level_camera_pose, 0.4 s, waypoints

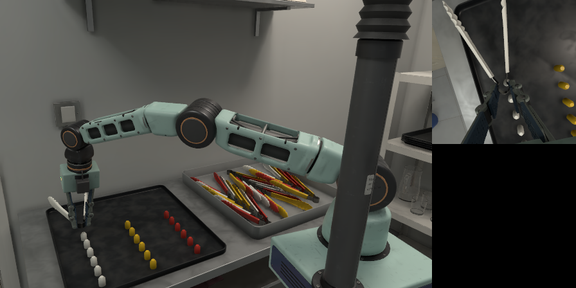R -387 536 886, -13 98 13, 86 4 50, 25. Base. Camera 614, 1 31 95, 100 -3 0
R403634471487598513586504550025 B500500500

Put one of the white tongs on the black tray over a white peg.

R404639472488598515588504548000
